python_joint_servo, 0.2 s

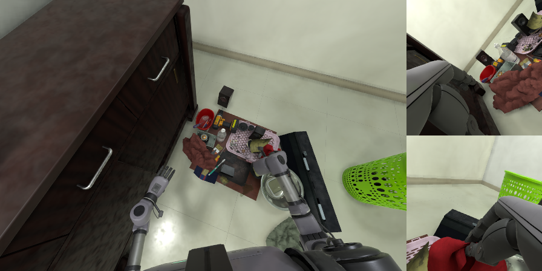R joints -18 25 108 147 80 -68, 349 -459 301, 36 -27 -89, -5 -96 27, 0, tips 14 39 124, 21 50 126, 5 49 126, -11 47 122, -28 49 109. L joints -35 11 96 -89 24 70, 299 190 280, 42 -6 -91, -69 63 -36, 96, tips 15 12 123, 26 -105 124, 5 -106 125, -16 -106 122, -40 -102 103. Torso joints 17. Base. Head -9 69. Camera 215 -8 1104, 36 -5 -93, -15 -99 0
right.servo_j([-0.321, 0.435, 1.881, 2.567, 1.396, -1.194])
right.gripper.move(0.000)
right.move_thumb(0.014, 0.039, 0.124)
right.move_index(0.021, 0.050, 0.126)
right.move_middle(0.005, 0.049, 0.126)
right.move_ring(-0.011, 0.047, 0.122)
right.move_little(-0.028, 0.049, 0.109)
left.servo_j([-0.617, 0.196, 1.677, -1.560, 0.425, 1.227])
left.gripper.move(0.096)
left.move_thumb(0.015, 0.012, 0.123)
left.move_index(0.026, -0.105, 0.124)
left.move_middle(0.005, -0.106, 0.125)
left.move_ring(-0.016, -0.106, 0.122)
left.move_little(-0.040, -0.102, 0.103)
torso.move(0.017)
base.move(0.000, 0.000, 0.000)
head.move(-0.150, 1.200)

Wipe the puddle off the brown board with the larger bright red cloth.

right.move_thumb(0.021, 0.079, 0.101)
right.move_index(0.019, 0.025, 0.113)
right.move_middle(0.005, 0.038, 0.119)
right.move_little(-0.029, 0.049, 0.109)
head.move(-0.151, 1.200)
